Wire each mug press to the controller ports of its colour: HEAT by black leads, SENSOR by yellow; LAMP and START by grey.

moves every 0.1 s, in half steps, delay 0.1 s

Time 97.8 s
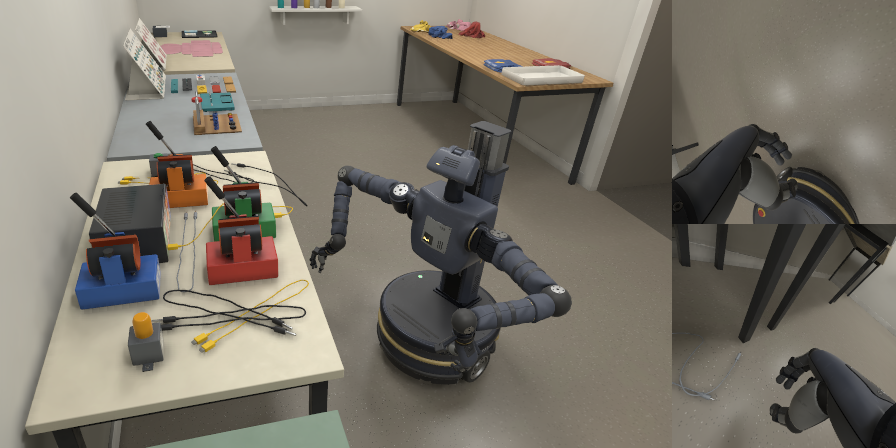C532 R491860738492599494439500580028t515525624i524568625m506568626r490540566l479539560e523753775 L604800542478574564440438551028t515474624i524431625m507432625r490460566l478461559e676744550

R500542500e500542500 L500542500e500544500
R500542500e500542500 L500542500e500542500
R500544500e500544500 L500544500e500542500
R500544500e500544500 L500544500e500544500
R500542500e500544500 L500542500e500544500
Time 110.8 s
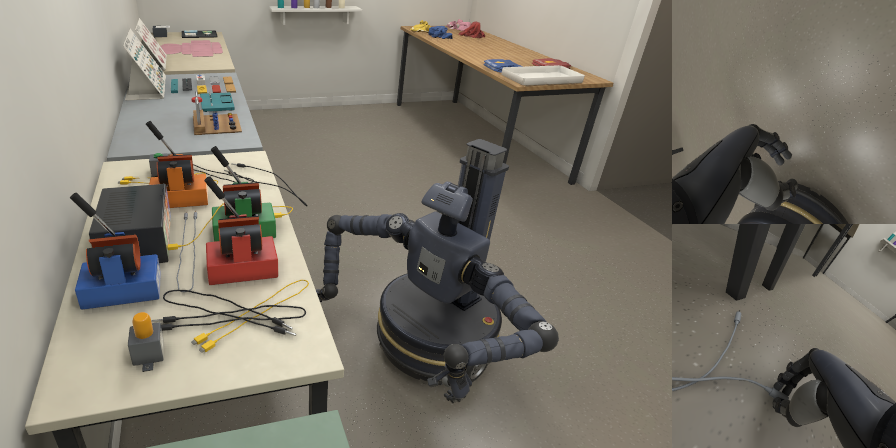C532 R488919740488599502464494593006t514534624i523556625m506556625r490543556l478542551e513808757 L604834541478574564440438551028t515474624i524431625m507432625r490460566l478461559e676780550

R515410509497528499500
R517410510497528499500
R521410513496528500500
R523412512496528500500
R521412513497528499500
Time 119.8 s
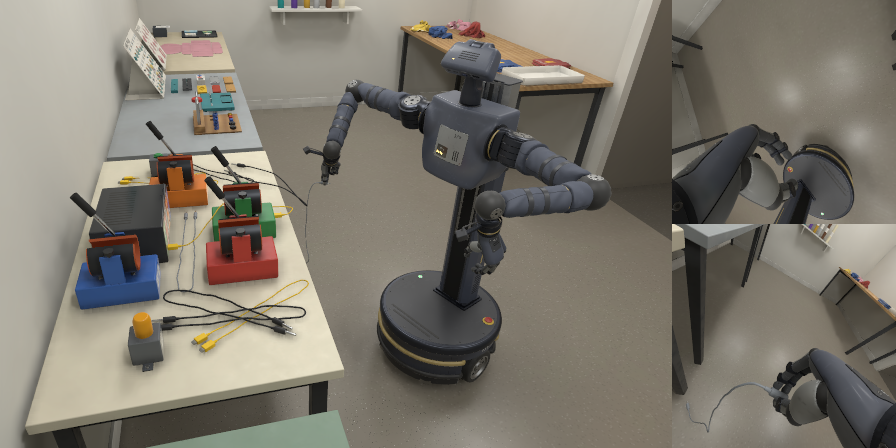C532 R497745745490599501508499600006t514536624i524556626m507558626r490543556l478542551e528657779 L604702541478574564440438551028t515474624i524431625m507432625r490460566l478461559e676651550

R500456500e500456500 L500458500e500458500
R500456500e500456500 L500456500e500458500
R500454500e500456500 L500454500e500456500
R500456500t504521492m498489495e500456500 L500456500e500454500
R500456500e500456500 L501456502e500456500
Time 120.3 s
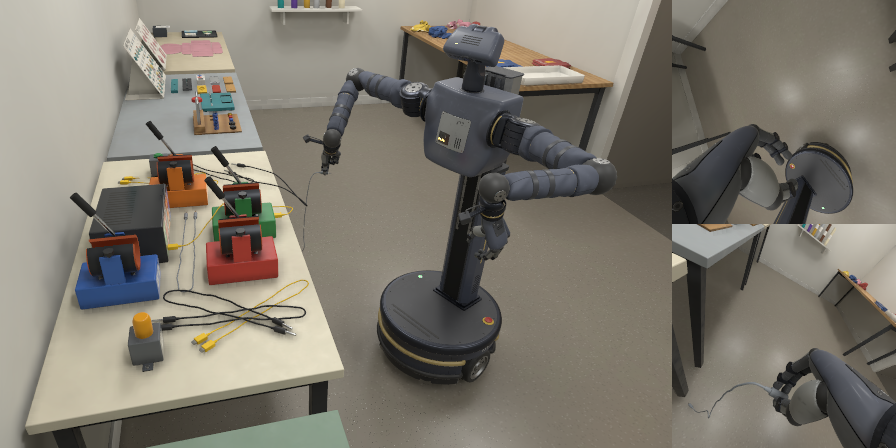C532 R497733745490599501508500600006t514536624i524557626m507558626r490543556l478542551e528645779 L604690541478574564440438551028t515474624i524431625m507432625r490460566l478461559e676639550

R500458500e499456498 L501458502e500456500
R500456500e500456500 L500456500e500456500
R500456500e500456500 L500456500e500456500
R500454500e500456500 L500456500e500456500
R500454500e500456500 L500454500e500456500
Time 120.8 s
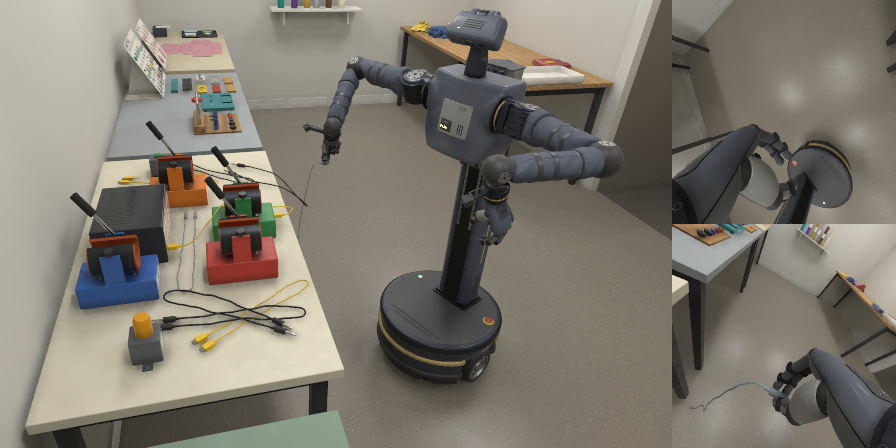C532 R497721745490599501508499600006t515536624i524557626m505557626r490543556l478542551e528633779 L604678542478574564440438551028t515474624i524431625m507432625r490460566l478461559e676627550

R500456500e500456500 L500456500e500456500
R500456500e500456500 L500456500e500456500
R500456500e500456500 L500456500e500456500
R500456500e500456500 L500456500e500456500
R500456500e500456500 L500456500e500456500
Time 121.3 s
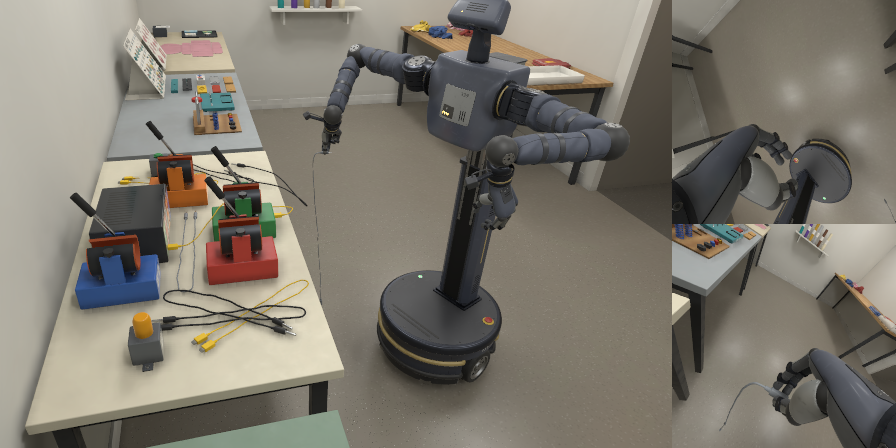C532 R497709745490599501508500600006t515536624i524557626m505557626r490543556l478542551e528621779 L604666541478574564440438551028t515474624i524431625m507432625r490460566l478461559e676615550

R500456500e500456500 L502456499e500456500
R500454500i497489496e500456500 L502456499e500456500
R500456500e500456500 L500458500e500456500
R500458500e500456500 L500458500e500456500
R500458500e500456500 L500456500e500456500
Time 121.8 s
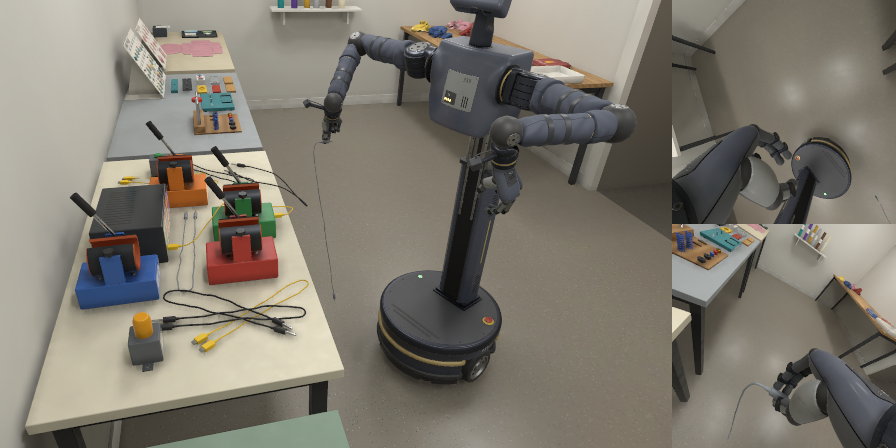C532 R497696745490599501508499600005t515536624i523556626m505557626r490543556l478542551e528607779 L604653541478574564440438551028t515474624i524431625m507432625r490460566l478461559e676601550

R500456500e500456500 L500456500e500456500
R500454500e500456500 L500454500e500456500
R500456500t501509496e500456500 L500456500e500456500
R502458499t501510496i499492497m500495498e500456500 L500456500e500456500
R500510500t499496503i501498501m501500502r500498510l501497509e493498494 L500510500e500498500
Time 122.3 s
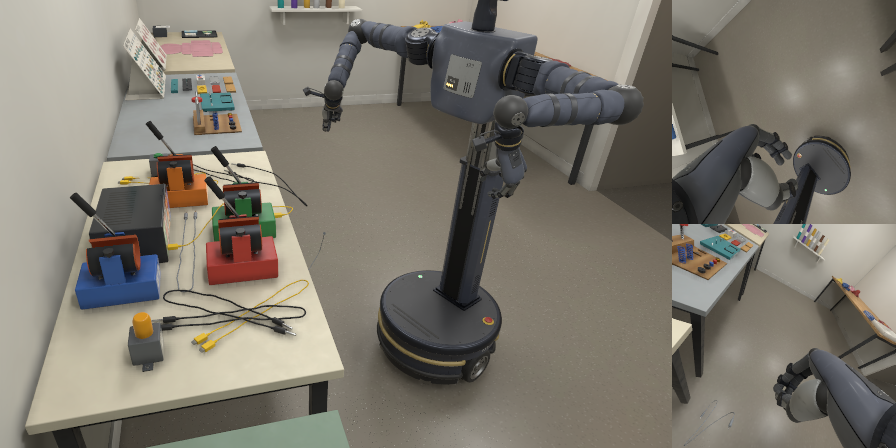C532 R497685745490599501508499600000t516545621i523553625m505550623r490543556l478542551e528597779 L604642541478574564440438551028t515474624i524431625m507432625r490460566l478461559e676591550

Rt499497503e500530500 Le500530500
Rt499499502i500498500
Rt500502499i499496498m500499499l500500502
Rt501511496i498493497m500495497r500500498l500501498
Rt501518492i497490496m499491495r500500497l501500497
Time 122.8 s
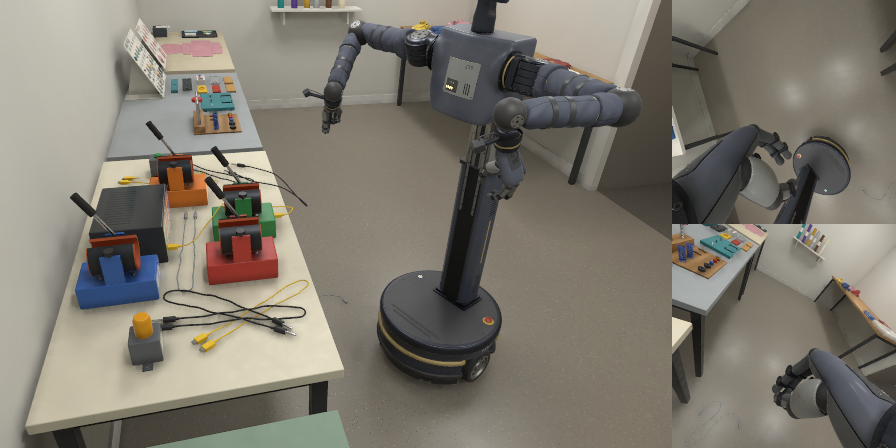C532 R497688745490599501508499600000t516542624i524551625m506550625r490541566l479539560e528598779 L604644541478574564440438551028t515474624i524431625m507432625r490460566l478461559e676593550

R500500500t501516494m499492497r500500498l501500498 Lt500502500i500499500m500498500
R503502486500506500500t501511496i498494498m499496498r500500499l501500499 L499504503497492499500t500511500i500490500m500489500
R509504466500516500500t500497499i500505500m500507500r500500501l500500501 L500508509495480498500i500490500m500489500
R517506438500528500500t499484500i502516501m501518501r500500502l500500502 L499512518492464497500i500492500
R525510411500538500500t499481501i502515500m501519501 L498516525489450496500
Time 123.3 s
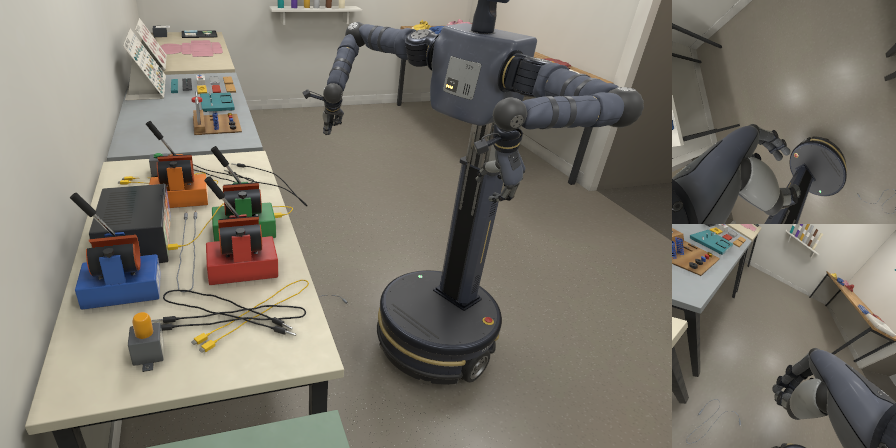C532 R499689738490599502519500598000t515541623i524556626m506555624r490541564l479539558e522601774 L604646543470576557432441544048t515484624i524422625m507421625r490460566l478461559e678593550

R528512394500546500500i500513500r500500502 L498520529489442494500
R529512387500550500500l500500501 L496522530490438491500
R531514386500552500500t500498500m500501500 L496522530491434489500
R534514387499552498500e456532414 L495522533491434489500
R534514387497552499500e464526417 L495522533493434488500
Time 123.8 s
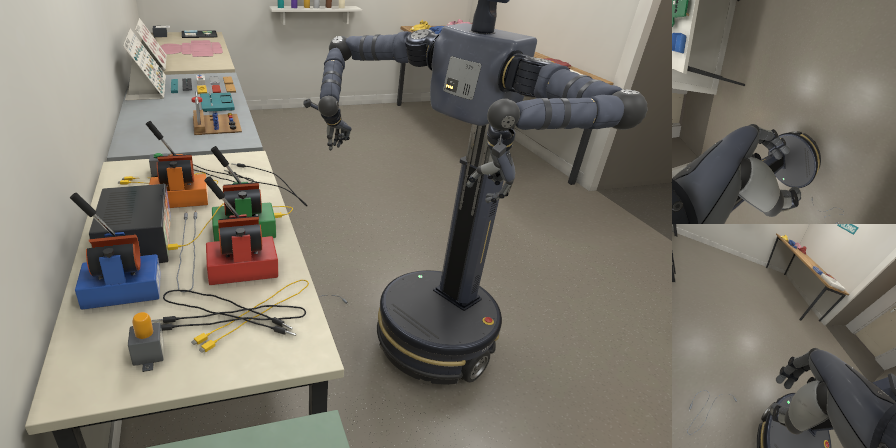C532 R506692711491599507557499582028t515525624i524569626m506568625r490541566l479539560e509609756 L602652550454584529414449508049t515485624i524421625m507421625r490460566l478461559e680594551

R531512386498552501500 L495522533494436485500
R531512386500552500500 L492522532495436485500
R531514386500552500500 L490522533496434486500e475498493
R529514387498552501500 L491522530498434486500e475494493
R529514387498552501500 L491522530500436485500
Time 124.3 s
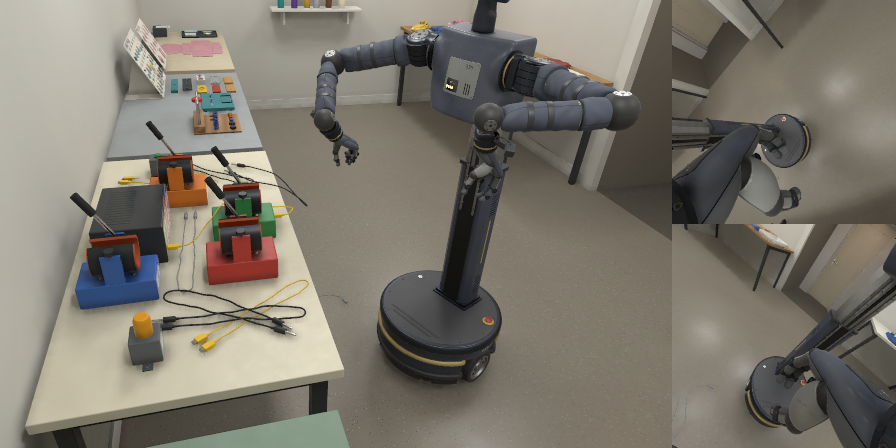C532 R516696677496599511591499542028t515525624i524569626m506568625r490541566l479539560e502619730 L600659558459591494420461454049t515485624i524421625m507421625r490460566l478461559e674594549

R529514387498552501500 L489522531503436486500
R529514387498552501500 L489522529504434485500
R529514387496552502500 L490522528507434486500
R529514387498552501500 L490522528507436486500
R531514386498552501500 L490522528510436487500
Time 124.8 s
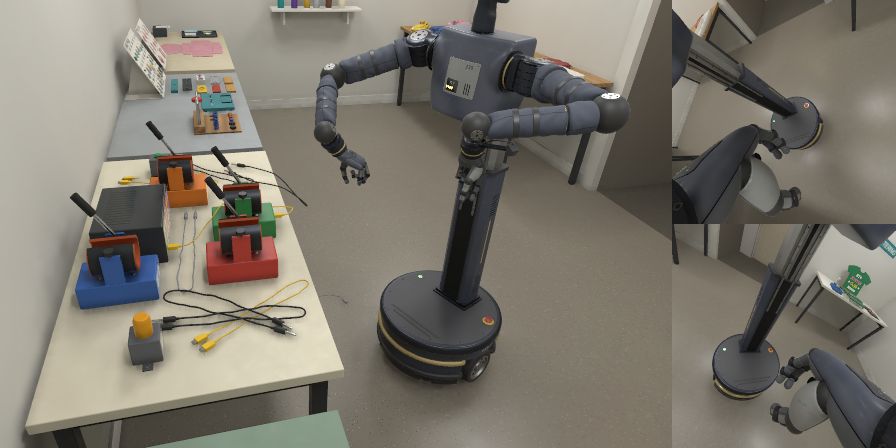C532 R524699650501599511600499500028t515525624i524569626m506568625r490541566l479539560e503626716 L598665564479596480452472417049t515485624i524421625m507421625r490460566l478461559e669596548

R529516387499552503500 L488524527510434489500
R528516388497552503500 L489524524511434491500
R529514387497552503500 L491522524511436491500e507508501
R530514389499552503500 L491522524514436492500e512502502
R528514388498552501500 L491522526515436495500
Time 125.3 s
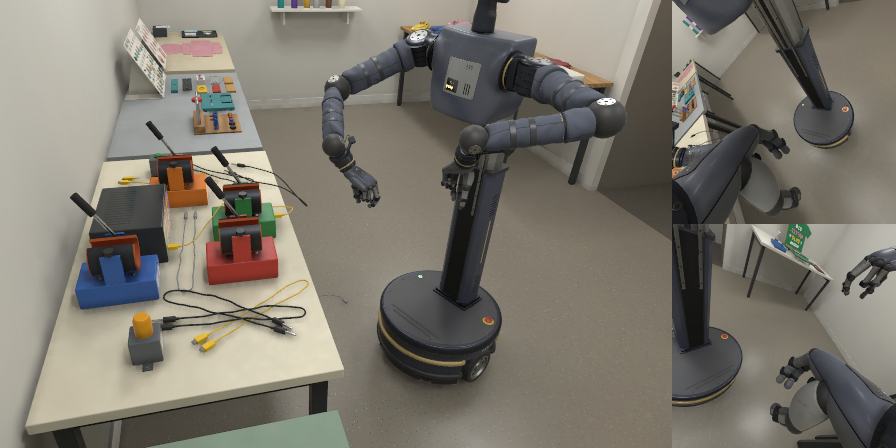C532 R533702619506599510588500453028t515525624i524569626m506568625r490541566l479539560e507632699 L596671571502599483507483402049t515485624i524421625m507421625r490460566l478461559e668599547

R528516388496552502500 L491522526514436498500
R528514388497552503500 L493524525514436498500
R527514392499550503500 L494524522515438500500
R525512397497546503500 L494522522515442500500
R519510418497538503500 L495516518512452502500
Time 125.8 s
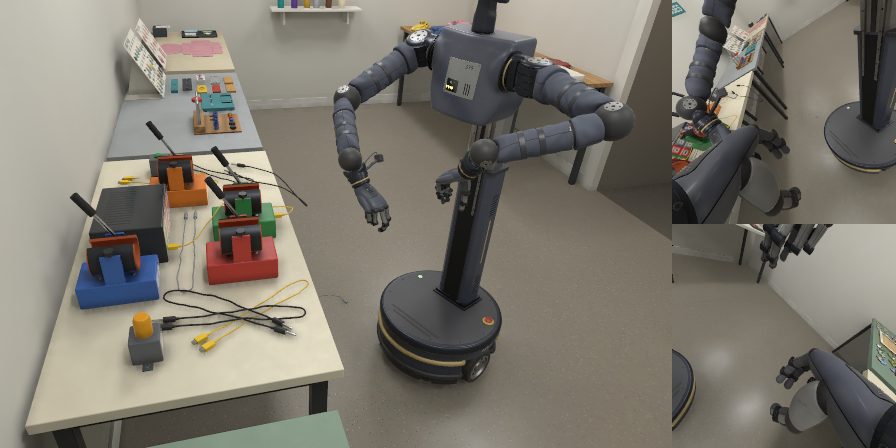C532 R542706589510599507558500418028t515525624i524569626m506568625r490541566l479539560e515635681 L594678578509600501561495421049t515485624i524421625m507421625r490460566l478461559e674602549

R510508443497526503500 L497512512508466503500
R502506471499516503500 L499506507505480502500
R500502489499506503500
L499500503
hold
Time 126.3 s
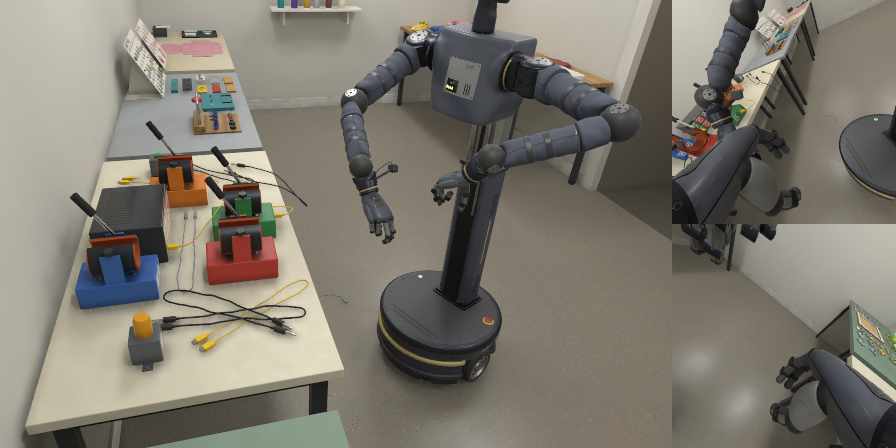C532 R545707578510599505543500410028t515525624i524569626m506568625r490541566l479539560e521635671 L593680581507599509577500436049t515485624i524421625m507421625r490460566l478461559e679603551

hold
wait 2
B500500496
B500500490
B500500482
B500500475
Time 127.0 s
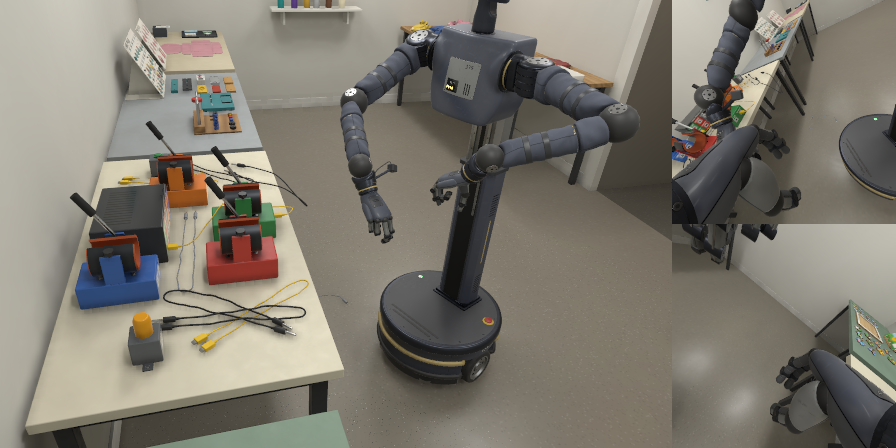C532 R543707579509599505542500409028t515525624i524569626m506568625r490541566l479539560e521635673 L592680581507599508576500435049t515485624i524421625m507421625r490460566l478461559e677603550

R497500503 B500500468
L498498501 B500500462
B500500457
L498500501 B500500451
B500500445
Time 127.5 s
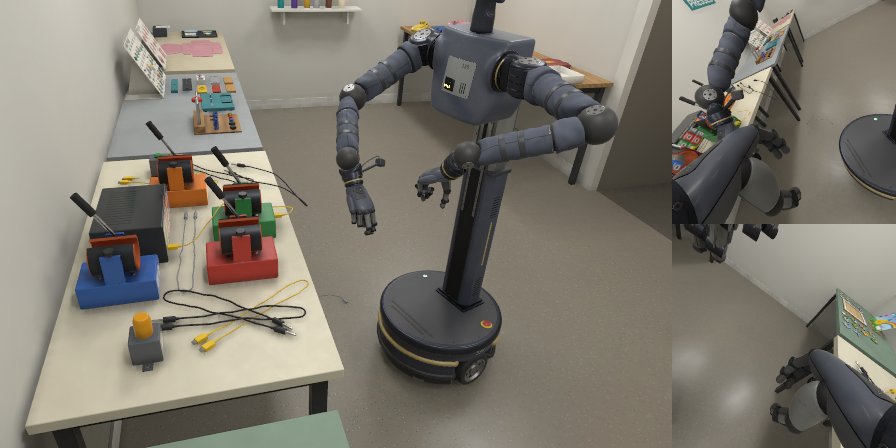C532 R529707593510599503528500404028t515525624i524569626m506568625r490541566l479539560e520635691 L578680588508599507566500425049t515485624i524421625m507421625r490460566l478461559e655603544

R498500501 L499500503 B500500440
R499500503500502500500 B500500435
B500500431
B500500427
B500500424
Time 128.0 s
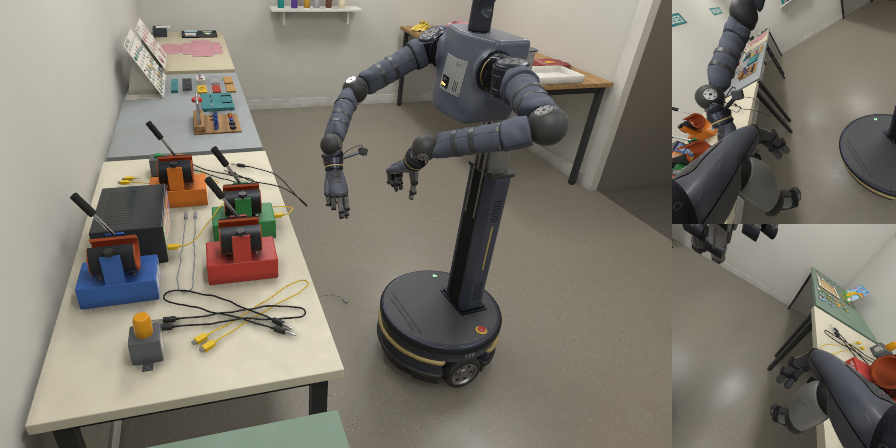C532 R512708616510599501507500400028t515525624i524569626m506568625r490541566l479539560e524635712 L558680601510599505549500413049t515485624i524421625m507421625r490460566l478461559e628603542

B500500421
B500500418
R499500503 B500500416
B500500415
B500500415
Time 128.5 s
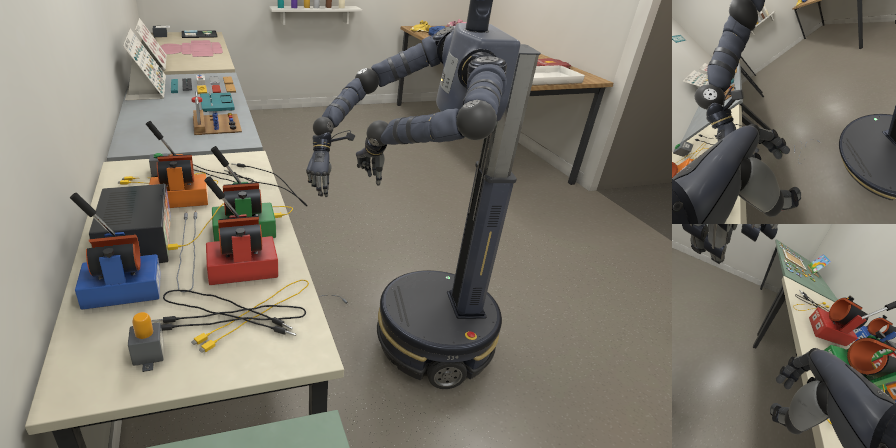C532 R497708654510599498477500403028t515525624i524569626m506568625r490541566l479539560e537635742 L537680626511599502521500402049t515485624i524421625m507421625r490460566l478461559e586603549

B500500415
B500500415
B500500416
B500500417
B500500420
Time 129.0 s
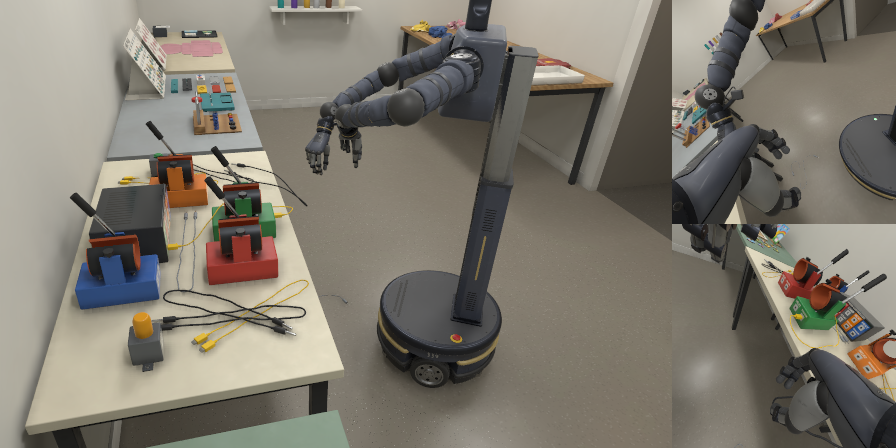C532 R496708701509599494445500417028t515525624i524569626m506568625r490541566l479539560e566635772 L523680661511599498486500401049t515485624i524421625m507421625r490460566l478461559e539603575

B500500423
B500500426
B500500430
B500500434
R499500498 B500500439
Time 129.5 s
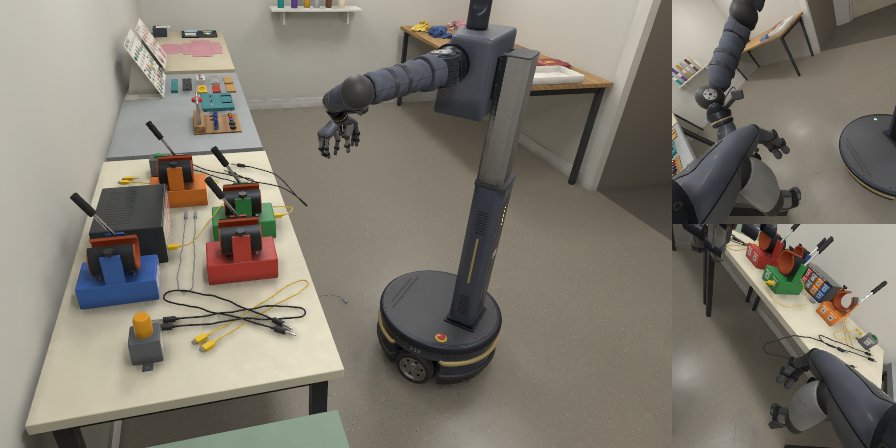C532 R505708735507599492425500433028t515525624i524569626m506568625r490541566l479539560e587635784 L521680689510599496461500408049t515485624i524421625m507421625r490460566l478461559e517603598

B500500444
B500500450
R501498497 B500500456
B500500462
B500500468
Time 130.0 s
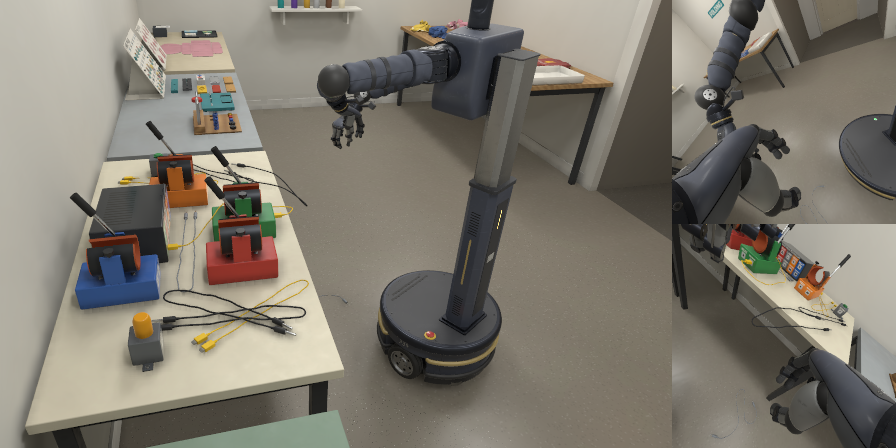C532 R519708760505599491413500451028t515525624i524569626m506568625r490541566l479539560e611635791 L525680712509599494442500418049t515485624i524421625m507421625r490460566l478461559e500603626

L499500498 B500500474
B500500481
R499500498 B500500488
R497500499500498500500 L499500498
hold
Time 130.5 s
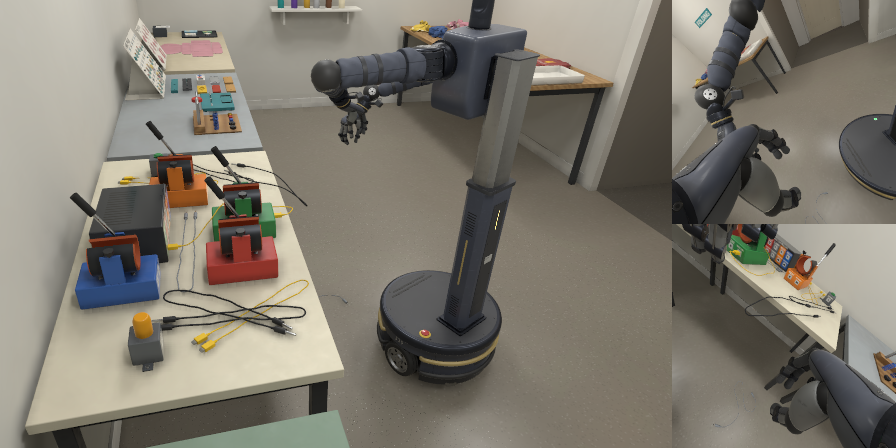C532 R525708768505599491409500458028t515525624i524569626m506568625r490541566l479539560e618635792 L528680720508599493436500423049t515485624i524421625m507421625r490460566l478461559e497603634

R499500498
hold
hold
hold
hold
R500504500 L500506500
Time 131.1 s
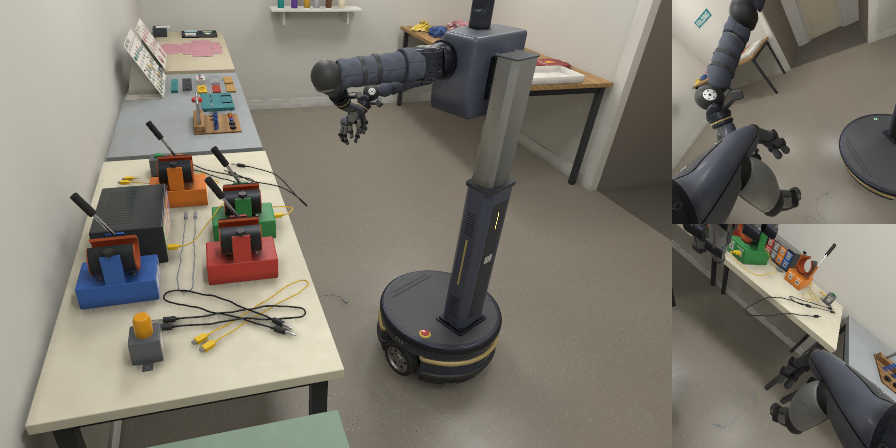C532 R524708768505599491410500457028t515525624i524569626m506568625r490541566l479539560e618635792 L527680720509599493436500423049t515485624i524421625m507421625r490460566l478461559e497603634

R500512500e500512500 L500512500e500512500
R500520500e501522502 L500518500e500522500
R500526500e501528502 L500524500e501528497
R500530500e500530500 L500530500e500532500
R500536500e500536500 L502536499e500536500
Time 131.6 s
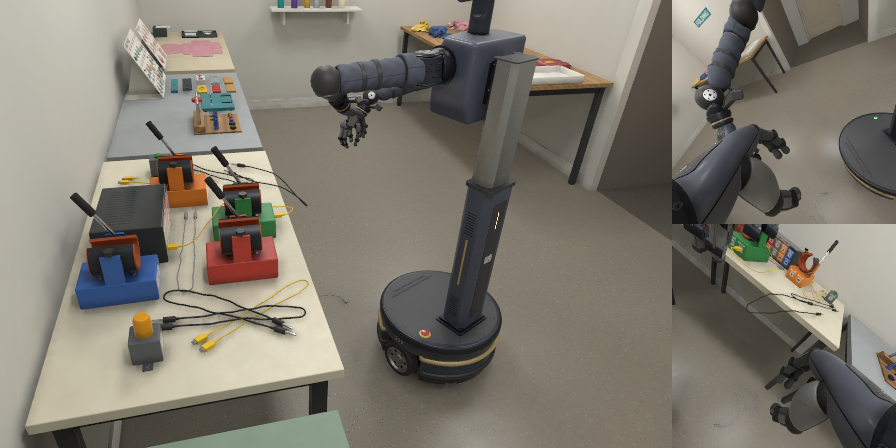C532 R524713768505599491410500457028t515525624i524569626m506568625r490541566l479539560e618639792 L527685720509599493436500423049t515485624i524421625m507421625r490460566l478461559e497607634

R500542500e500542500 L500542500e500542500
R500548500e499546498 L500548500e501546502
R500554500e500548496 L500554500e499546503
R500550500e500548496 L500550500e499546503
R500542500e500542500 L501542502e500542500
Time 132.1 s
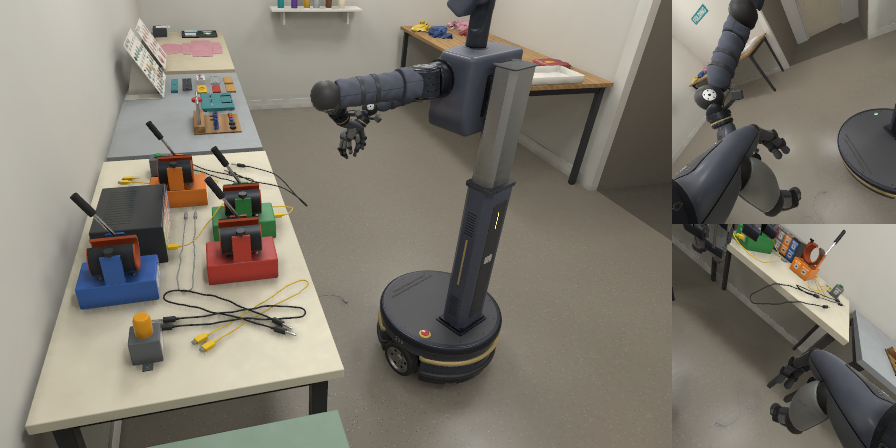C532 R524727768505599490410500457028t515525624i524569626m506568625r490541566l479539560e617653791 L527699720509599493436500423049t515485624i524421625m507421625r490460566l478461559e497621634

R500540500e500540500 L502542499e500542500
R500538500e501540502 L502540499e500540500
R500542500e500544500 L500542500e500542500
R501544502e500544500 L500542500e500544500
R500544500e500544500 L500544500e500544500
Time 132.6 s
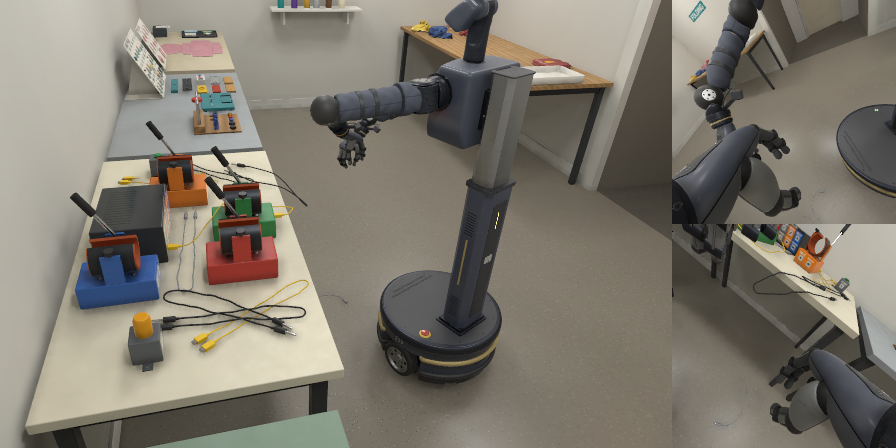C532 R524737768505599491410500457028t515525624i524569626m506568625r490541566l479539560e617662791 L527710720509599493436500423049t515485624i524421625m507421625r490460566l478461559e497630634

R500544500e500544500 L500544500e500544500
R502542499e501542502 L500542500e500544500
R502542499e500542500 L500542500e500544500
R500540500e500542500 L500540500e500542500
R500540500e500542500 L502540499e500542500
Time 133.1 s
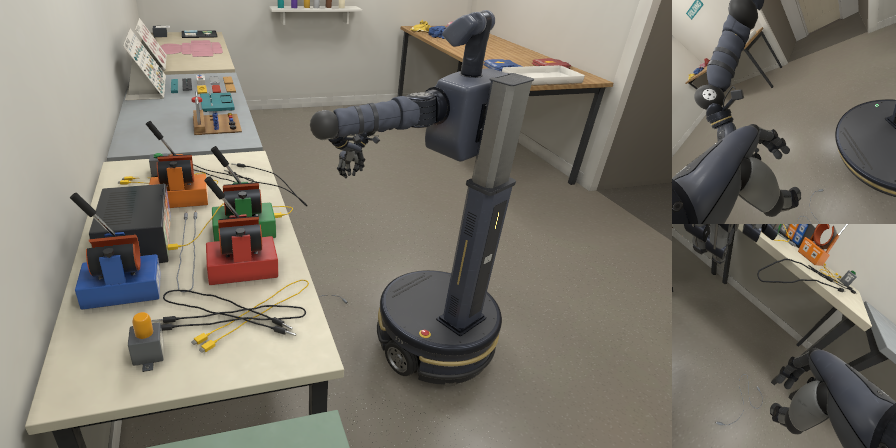C532 R525749768505599491410500457028t515525624i524569626m506568625r490541566l479539560e618674791 L527721720509599493436500423049t515485624i524421625m507421625r490460566l478461559e497642634

R500538500e500540500 L502540499e500542500
R501538502e500538500 L500540500e500540500
R500540500e500538500 L500538500e500538500
R500540500e500540500 L501538502e500540500
R500540500e500540500 L500540500e500540500
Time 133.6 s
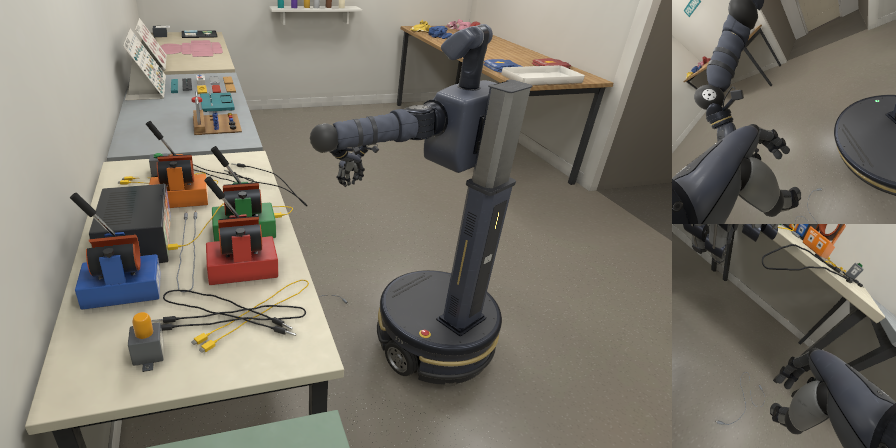C532 R524760768505599491410500457028t515525624i524569626m506568625r490541566l479539560e617685791 L527732720508599493436500423049t515485624i524421625m507421625r490460566l478461559e497653634

R500540500e500540500 L500540500e500538500
R500538500e501540502 L500538500e500540500
R500540500e500542500 L502542499e500542500
R500542500e500542500 L500542500e500542500
R500544500e500542500 L500542500e500542500
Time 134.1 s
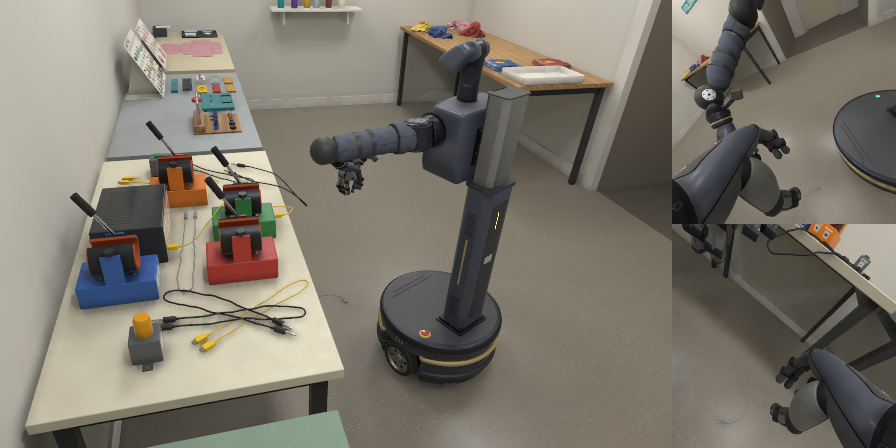C532 R524771768505599491410500457028t515525624i524569626m506568625r490541566l479539560e617696791 L527743720509599493436500423049t515485624i524421625m507421625r490460566l478461559e497664634

R500544500e500544500 L500542500e500544500
R500542500e500544500 L500542500e500544500
R502542499e500544500 L500542500e500544500
R502542499e500542500 L500542500e500542500
R500542500e500540500 L500542500e500540500
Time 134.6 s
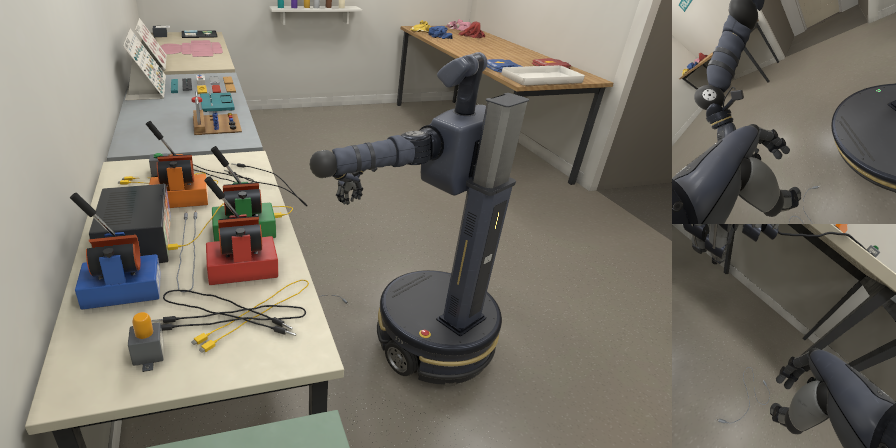C532 R524782768505599491410500457028t515525624i524569626m506568625r490541566l479539560e617708791 L527755720509599493436500423049t515485624i524421625m507421625r490460566l478461559e497675634

R500542500e500542500 L502542499e500542500
R500542500e500542500 L500542500e500542500
R500542500e500542500 L500542500e500542500
R500540500e500542500 L500542500e500542500
R500540500e500542500 L502540499e500542500
